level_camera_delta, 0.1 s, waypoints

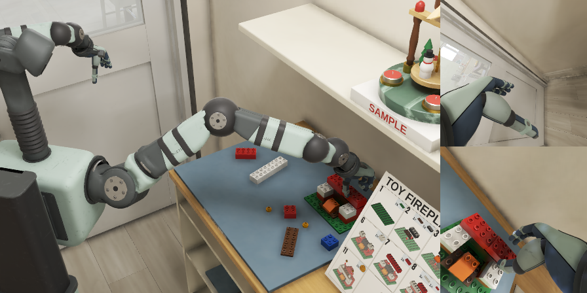R 307 970 1061, 1 100 0, 88 0 48, 42, tips 13 12 104, 20 66 105, 5 67 105, -8 34 55. L -417 829 1498, 0 100 0, -28 0 -96, 81, tips 13 10 103, 18 -89 104, 3 -89 105, -11 -90 102. Base. Camera 1063, -3 61 80, 100 5 0

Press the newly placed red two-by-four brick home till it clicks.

R504492502500500500501t500499500i500500500m500499500r500500500 L500500500500500500500 B500500500
